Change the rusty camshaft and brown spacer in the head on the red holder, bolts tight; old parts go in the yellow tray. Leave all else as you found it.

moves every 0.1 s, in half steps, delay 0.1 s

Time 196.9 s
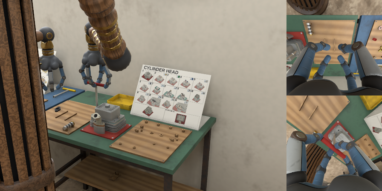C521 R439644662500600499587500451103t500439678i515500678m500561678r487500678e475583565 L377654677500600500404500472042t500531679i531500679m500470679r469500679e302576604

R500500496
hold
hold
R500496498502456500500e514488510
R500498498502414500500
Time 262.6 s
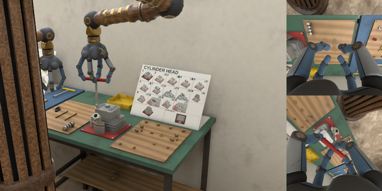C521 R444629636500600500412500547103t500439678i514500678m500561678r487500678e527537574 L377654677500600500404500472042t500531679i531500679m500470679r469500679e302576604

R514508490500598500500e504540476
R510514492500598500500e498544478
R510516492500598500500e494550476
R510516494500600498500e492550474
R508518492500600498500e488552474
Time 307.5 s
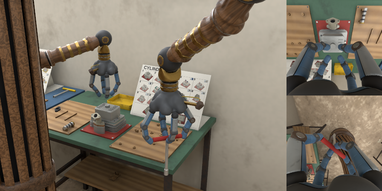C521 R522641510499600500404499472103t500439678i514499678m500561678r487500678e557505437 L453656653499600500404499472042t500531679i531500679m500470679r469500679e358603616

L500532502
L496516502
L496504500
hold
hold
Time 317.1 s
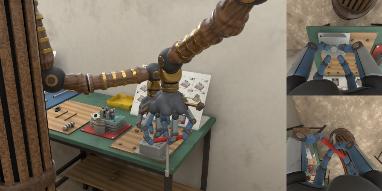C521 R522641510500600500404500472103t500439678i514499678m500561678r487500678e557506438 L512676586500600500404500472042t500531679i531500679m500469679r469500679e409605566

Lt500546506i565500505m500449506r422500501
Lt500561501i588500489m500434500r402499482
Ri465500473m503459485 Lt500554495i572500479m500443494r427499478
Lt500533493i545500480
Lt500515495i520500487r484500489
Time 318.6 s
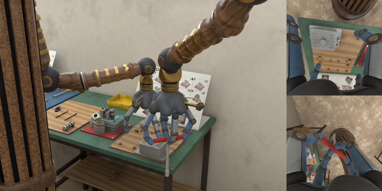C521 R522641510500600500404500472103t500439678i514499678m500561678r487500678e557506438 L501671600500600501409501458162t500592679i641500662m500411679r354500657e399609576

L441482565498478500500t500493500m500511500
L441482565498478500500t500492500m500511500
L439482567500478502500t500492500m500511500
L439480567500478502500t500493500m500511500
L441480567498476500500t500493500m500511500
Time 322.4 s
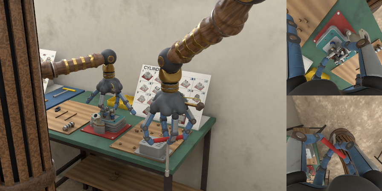C521 R522641510500600500404500472103t500439678i514499678m500561678r487500678e557506437 L457677652500600500452500412064t500541679i642500661m500458679r354500657e363607606

Lt500499500i504500497m500502500r500500501
Lt500496500m500504500
Lm500504501r499500499
Lt500501500m500504500
Lt500498499i499500501m500504498r500500499
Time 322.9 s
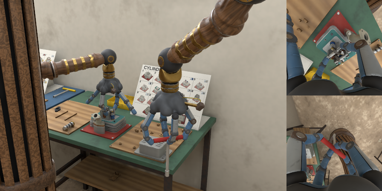C521 R522641510500600500404500472103t500439678i514499678m500561678r487500678e557506437 L457676652500600500452500412059t500540679i646500658m500461680r356500659e363607606

Lt500495498i493500505m500507497r503500502
Li493500506r506500505
L498492500t500494498i492500506r505500504
L498482500i492500506m500507497r503500502e502498504
L496476500i492500506r502500501
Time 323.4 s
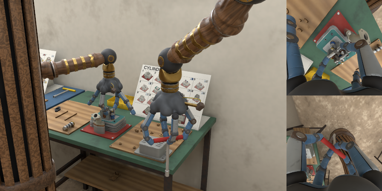C521 R522641510500600500404500472103t500439678i514499678m500561678r487500678e557506437 L457675652500600500452500412058t500539679i636500665m500461679r367500668e363607607

L496476500i492500505r501500500
L496482500i492500505m500507498
Rt501530491m502459485r532500477 L498490500i493500504
Li493500504
hold
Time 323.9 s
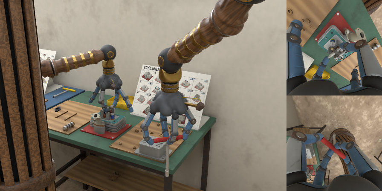C521 R522641510500600500404500472103t500439678i514499678m500561678r487500678e557506437 L457671652500600500452500412058t500539679i625500673m500461679r374500673e363607607

hold
L500478498
L508458496
L532460486
L558474475502500502500e579514465
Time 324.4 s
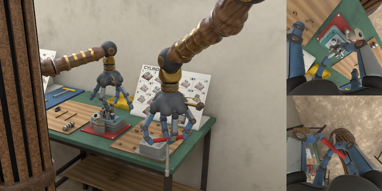C521 R522641510500600500404500472103t500439678i514499678m500561678r487500678e557506437 L461665651500600500452500412058t500539679i622500674m500461679r374500673e368608604

L568494471
L566508471
L564516471502500502500
L570518467e617496406
L577518465502500502500e615486418
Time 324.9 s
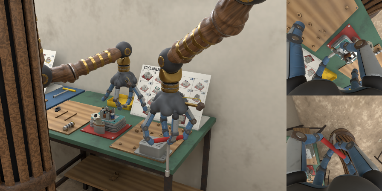C521 R522641510500600500404500472103t500439678i514499678m500561678r487500678e557506437 L480667642498600500452499412058t500539679i622500674m500461679r374500673e395610585

L586518467504500502500e611476436
L593518463504500502500e605470448
L597520461504502502500e599466458
L597520461
L597520461504500500500
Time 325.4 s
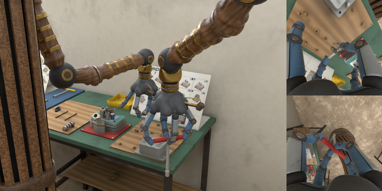C521 R522641510500600500404500472103t500439678i514499678m500561678r487500678e557506437 L506673632496600501451499413058t500539679i622500674m500461679r374500673e423602571

L595520461504500500500
L595518461504500500500
L595518463
L586524467502500500500
L566532473
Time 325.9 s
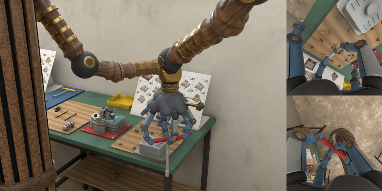C521 R522641510500600500404500472103t500439678i514499678m500561678r487500678e557506437 L532679621493600503452499413058t500539679i622500674m500461679r374500673e446589571

L544538481
L524542490
L510540496
L502534498
L498522498
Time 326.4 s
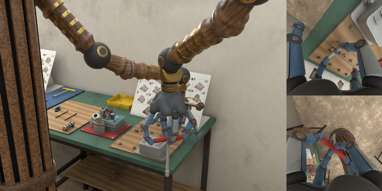C521 R522641510500600500404500472103t500439678i514499678m500561678r487500678e557506437 L539690618493600503452499412058t500539679i622500674m500461679r374500673e454583577

L496510500
hold
L496498500
hold
hold
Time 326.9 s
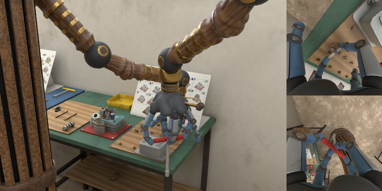C521 R522641510500600500404500472103t500439678i514499678m500561678r487500678e557506437 L539692618494600503451500413058t500539679i622500674m500461679r374500673e453584577

L498498500
hold
L496500500
L496508500
L496514500500502500500
L496514500
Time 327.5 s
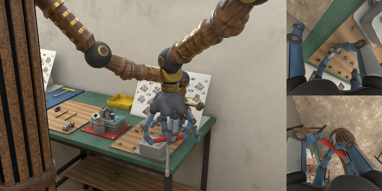C521 R522641510500600500404500472103t500439678i514499678m500561678r487500678e557506437 L539694618494600503451500413058t500539679i622500674m500461679r374500673e454583579

L496510500
hold
L496500500
hold
hold
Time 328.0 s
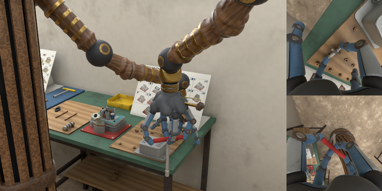C521 R522641510500600500404500472103t500439678i514499678m500561678r487500678e557506437 L539696618494600503451500413057t500539678i622500674m500462679r374500673e455582580

Lt500497499m500505498r496500498
Lt500499500m500501500r499500499
Lt500501500m500499500r501500500
Lt500501500m500498500r502500501
Lt500502500m500498500r504500503
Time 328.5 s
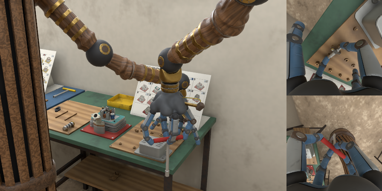C521 R522641510500600500404500472103t500439678i514499678m500561678r487500678e557506437 L539696618494600503451500413060t500541679i622500674m500460679r374500673e455582580

Lt500502500m500497500r503500502
Rm501459486 Lt500507500i508500495m500493500r494500496
Lt500506500i515500490r488500492
Li518500488m500495500r487500491
Li515500489r489500492
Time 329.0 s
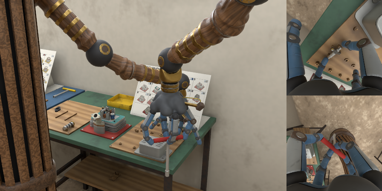C521 R522641510500600500404500472103t500439678i514500678m500561678r487500678e557506437 L539696618494600503451500413074t500547679i635500666m500453679r365500667e455582580

L496492500t500495500i511500491m500504500r489500491
L496470500t500490500m500510500e502498484
L490450500500502500500t500488500m500512500e492506468
L478440500500508500500t500497499i501500500m500504499e477516464
L462438505502516500500t500499500i501500500m500501500r498500498
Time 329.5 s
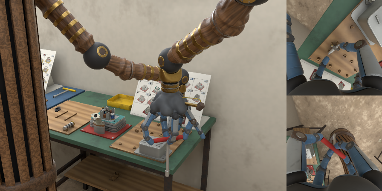C521 R522641510500600500404499472103t500439678i514500678m500561678r487500678e557506437 L537687618494600503448500414054t500537679i646500657m500463679r355500659e450586573

L436442509502528502500t500499500m500501500
L412452513500538502500t500495499i498500502m500506499r501500500
L396464518500546502500t500494498i493500506m500508497r504500503
L386472518500550502500t500500501i499500500m500499500r497500497
L388476518500550502500t500499500i500500499m500502500r495500496
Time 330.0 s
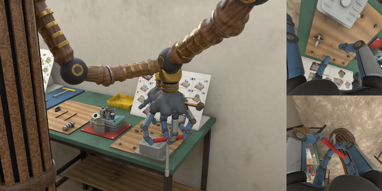C521 R522641510500600500404499472103t500439678i514500678m500561678r487500678e557506437 L514674622497600507421502439046t500533678i642500661m500468677r362500664e423602570

L394476518500548504500t500502501i504500496m500498502r492500493
L400478516500544504500t500498499i502500499m500502500r495500496
L404480513500542502500t500501501i502500499m500499501r497500497
L406480515500542502500
L406480517498542502500
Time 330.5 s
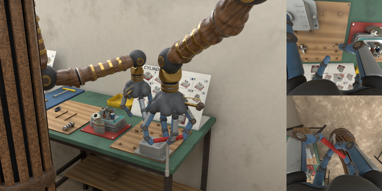C521 R522641510499600500404499472103t500439678i514500678m500561678r487500678e557506437 L488668627500599510403502478049t500535679i646500657m500466679r356500660e389610588

L406478517498542502500m500499500r497500497e401498558
L400478516498544502500r496500496e403492537
L392478516498546502500e393486536
L388478516500548502500e383476548
L388480516500550502500e379464556
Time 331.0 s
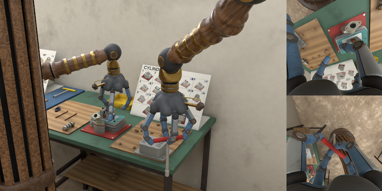C521 R522641510499600500404499472103t500439678i514500678m500561678r487500678e557506437 L461662632503599511402501521050t500535679i646500657m500465679r357500660e358607603

L394488518500548502500e385456552
L418512513498536502500e411460537
L446536509498522502500e444470523
L472542504498510502500e474486510
L488536500500504500500
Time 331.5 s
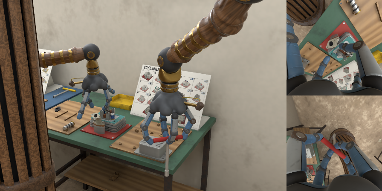C521 R522641510500600500404500472103t500439678i514500678m500561678r487500678e557506437 L443666635505599509412500548050t500535679i646500657m500465679r357500660e336598613

L496520498
L496506500
hold
L496500500
hold
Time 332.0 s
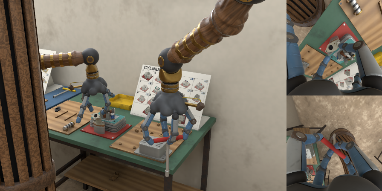C521 R522641510500600500404500472103t500439678i514500678m500561678r487500678e557506437 L443669635505599510413500548050t500535679i646500657m500465679r357500660e336597613

hold
L498502502
L498514502498500500500
L498524500
L498526500
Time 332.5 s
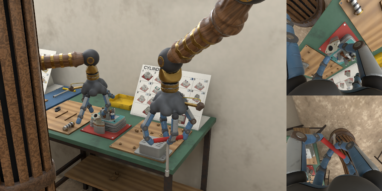C521 R522641510500600500404500472103t500439678i514500678m500561678r487500678e557506437 L443672635505600509413500548050t500535679i646500657m500465679r357500660e336598612

L498524500
L498522500
L498518500
Ri466500474m503459486 L498510500
hold
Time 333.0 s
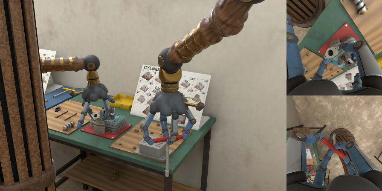C521 R522641510500600500404500472103t500439678i514500678m500561678r487500678e557506437 L443678635505599509413500548050t500535679i646500657m500465679r357500660e337598612

hold
Lt500496499m500502500r497500497
Lt500491499m500508500
Lt500487500m500511500
Lt500489500m500512500
Lt500488500m500512500
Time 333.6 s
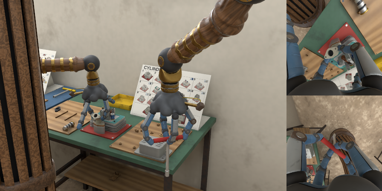C521 R522641510500600500404500472103t500439678i514500678m500561678r487500678e557506437 L443678635505599509413500548028t500523679i646500657m500475679r358500661e337598612

Lt500497500m500510500
Lt500497497i499500501m500505496r497500497
Lt500492494i496500504m500512491r501500500
Lt500486491i492500507m500518487r504500503
Li491500507r506500505
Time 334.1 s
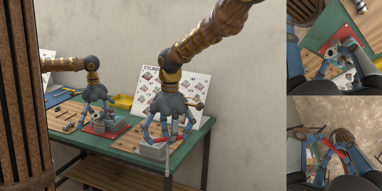C521 R522641510500600500404500472103t500439678i514500678m500561678r487500678e557506437 L443678635505599509413500548021t500520678i643500661m500479678r363500665e337598612

Lt500486493i492500507r505500504
L496496500i492500506r504500502
L496492500i492500505r503500502
L498490500i492500505r502500502
L498492500i493500504m500518490r506500504
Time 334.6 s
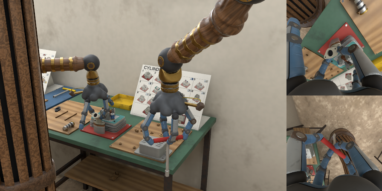C521 R522641510500600500404500472103t500439678i514500678m500561678r487500678e557506437 L443676635505599509413500548020t500519678i629500671m500479678r369500670e337598612

L498492500i493500504r503500502
L496490500i493500504r501500500
L496484500
L498480500i496500502
L498484500
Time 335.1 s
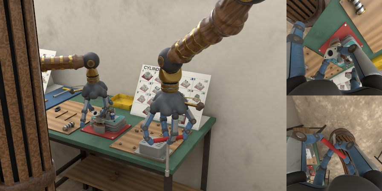C521 R522641510500600500404500472103t500439678i514500678m500561678r487500678e557506437 L443673635505599509413500548020t500519678i621500675m500479678r377500675e336598612

L498492500
Li498500501
hold
L496498500
hold
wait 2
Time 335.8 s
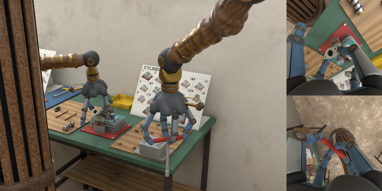C521 R522641510500600500404500472103t500439678i514500678m500561678r487500678e557506437 L443672635505599509413500548020t500519678i618500676m500479678r378500675e336598612

L502474498
L512454492e514506506
L540464479e544518499
L570486467e576532485
L589508459e596538475
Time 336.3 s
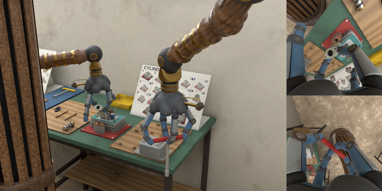C521 R522641510500600500404500472103t500439678i514500678m500561678r487500678e557506437 L452665631505600509413500549020t500519678i618500676m500479678r378500675e345602611

L599522452502500502500e605538464
L599528450e607532454
L595528453e601524450
L579534461t500487492i499500500m501517491
L560540469502498498500
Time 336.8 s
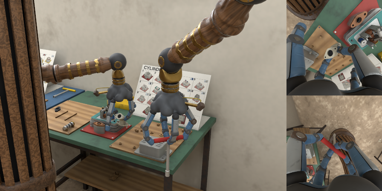C521 R522641510500600500404500472103t500439678i514500678m500561678r487500678e557506437 L478674618503600509413499549020t500519678i618500677m500479678r378500675e372609598

L536544481
L520546490i498500500m500518490
L506546498
L500540500
L498526500
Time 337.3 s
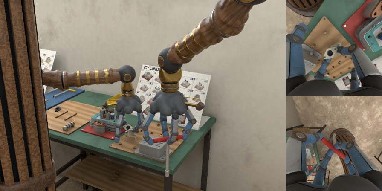C521 R522641510500600500404500472103t500439678i514500678m500561678r487500678e557506437 L484686615503599510412498548020t500519678i615500677m500478678r378500675e378610594

L498514500
L496510500
L496510500
hold
L498500500
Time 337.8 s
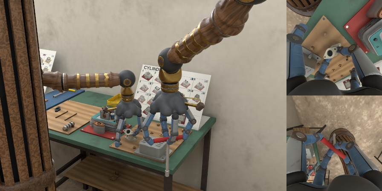C521 R522641510500600500404500472103t500439678i514500678m500561678r487500678e557506437 L484690615504599510412499548020t500519678i615500677m500479678r378500675e378610594

hold
hold
Lt500491495m499514493r495500497
Rm501459486 Lt500497499m500505498r498500499
Lt500501500m500499500r499500500
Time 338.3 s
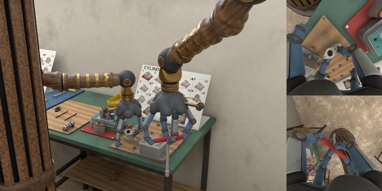C521 R522641510500600500404500472103t500439678i514500678m500561678r487500678e557506437 L484690615504599510412499548021t500520678i615500677m500478678r377500675e378610594

Lr501500500
Lt500501499m500498500
Lt500502499m500498499
Lt500507500i510500495m500494500r491500495
Lt500513501i516500491m500489501r486500491
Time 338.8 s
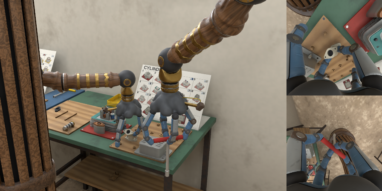C521 R522641510500600500404500472103t500439678i514500678m500561678r487500678e557506437 L484690615504599510412499548029t500524678i617500676m500475678r376500674e378610594

Li522500488r483500488
Li516500490
Li512500492r493500494
Li509500493r495500496
L496498500r492500493
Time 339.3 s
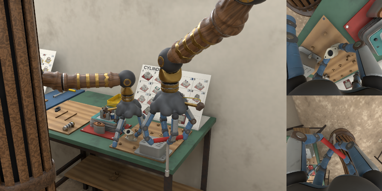C521 R522641510500600500404500472103t500439678i514500678m500561678r487500678e557506437 L484690615504599510412499548049t500535679i642500661m500466679r362500665e378610594

L496482500r491500492
L498464500i501500499r495500496
L498450500r497500497
L498442500
L498450500i502500498
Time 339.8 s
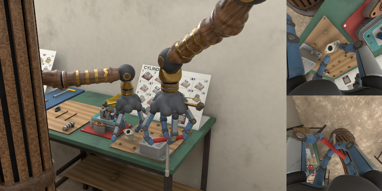C521 R522641510500600500404500472103t500439678i514500678m500561678r487500678e557506437 L484679615504599510412499548049t500535679i644500659m500465679r355500658e377610594

L498464500
L498482500
hold
hold
Lt500504502i501500499m500496501r502500502
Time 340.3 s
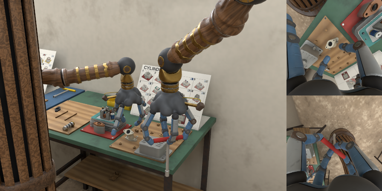C521 R522641510500600500404500472103t500439678i514500678m500561678r487500678e557506437 L484675615504599510412499548050t500535679i644500659m500465679r354500657e378610594

Lt500522506i493500506m500478505r510500508
Lt500544507i480500514m500452506r523500516
Lt500559500i471500516m500439500r531500518
Lt500551494i473500513m500446494r526500513
Lt500531493r516500507
Lt500514496
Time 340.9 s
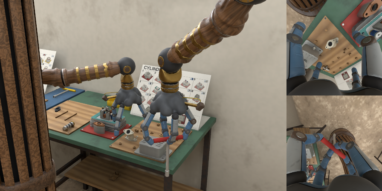C521 R522641510500600500404500472103t500439678i514500678m500561678r487500678e557506437 L484675615504599510412499548184t500602681i613500677m500399681r386500677e378610594

Li498500501
hold
L494498502500498500500t500489500i496500500m500504500r504500500
L488494510500490500500t500486500i490500500m500510500r510500500
L482490518498480500500i488500500m500512500r512500500
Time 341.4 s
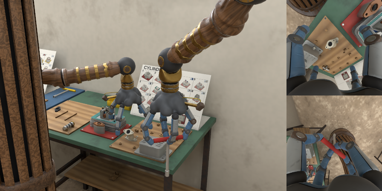C521 R522641510500600500404500472103t500439678i514500678m500561678r487500678e557506437 L484675616504599510411499546191t500604680i607500679m500393679r393500679e378610594

L476488524498474498500t500493500i489500500m500511500r511500500e492500510
L472486528498470498500i489500500m500511500r511500500e488498512
L467484535498464500500t500496500i489500500m500511500r511500500e488498508
L463482541496456498500t500495500i489500500m500511500r511500500
L461480543496454498500t500493500i489500500m500511500r511500500
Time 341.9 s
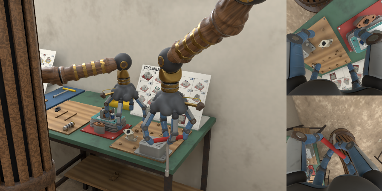C521 R522641510500600500404500472103t500439678i514500678m500561678r487500678e557506437 L477671624502600509402500518161t500592679i588500679m500412679r412500679e373610597

L459480545498452500500t500492500i489500500m500511500r511500500
L459480545496452500500t500492500i489500500m500512500r511500500
L459478545496452498500t500492500i488500500m500512500r512500500
L459478547498450498500t500492500i488500500m500512500r512500500
L457480547498450500500t500491500i488500500m500512500r512500500
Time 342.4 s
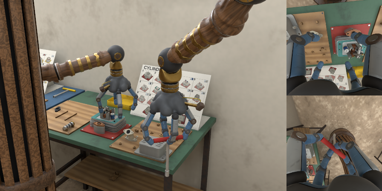C521 R522641510500600500404500472103t500439678i514500678m500561678r487500678e557506437 L467665636500600506404502471131t500580679i571500679m500429679r429500679e369609597

L459480547496450500500t500491500i488500500m500512500r512500500
Rm503459486r533500476 L459480545496452498500t500491500i488500500m500512500r512500500
L461482545498454498500t500489500i488500500m500512500r512500500
L461486541498456500500t500488500i488500500m500512500r512500500e502500500
L465492537498460500500t500488500i494500500m500506500r506500500
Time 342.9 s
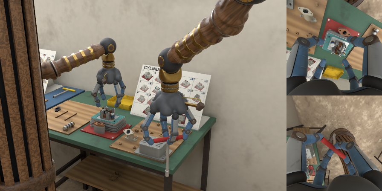C521 R522641510500600500404500472103t500439678i514500678m500561678r487500678e557506437 L456660649500600502428501431098t500565679i553500679m500447679r447500679e368609595

L470502532498466500500t500487500i495500500m500504500r505500500
L476514524498474500500t500498499i497500499m500503499r503500499
L480522518500480500500t500495499i491500498m500509498r509500498
L486524512500486498500t500495500i499500500m500501500r501500500
L490524506500492498500t500495500
